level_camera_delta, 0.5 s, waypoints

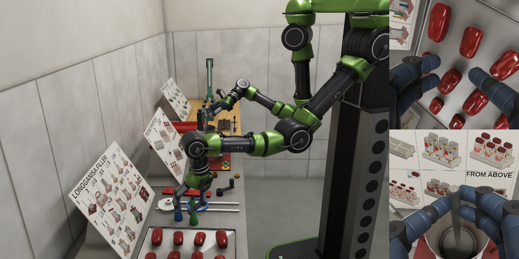R 35 508 1535, -87 49 -4, -6 -4 100, 4, tips 0 -11 145, 12 11 146, -12 11 146. L -67 630 905, -46 88 -11, 85 48 20, 29, tips 0 24 146, 12 -22 147, -12 -22 147. Base. Camera 1567, -2 36 93, 100 5 0

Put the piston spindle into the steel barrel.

R499501500500500500513t500491500i500509500m500509500 L500500500t500500500i500500500m500500500 B500500500
